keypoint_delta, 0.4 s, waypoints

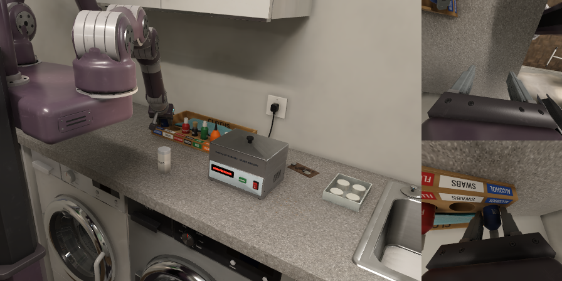R -169 522 1385, 5 71 70, -100 0 7, 40. L -414 325 1301, 0 100 0, -58 0 -81, 70. Base. Camera 579, 2 40 92, 100 -5 0

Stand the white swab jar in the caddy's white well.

R500498499506499500495500501 L500500500 B500500500
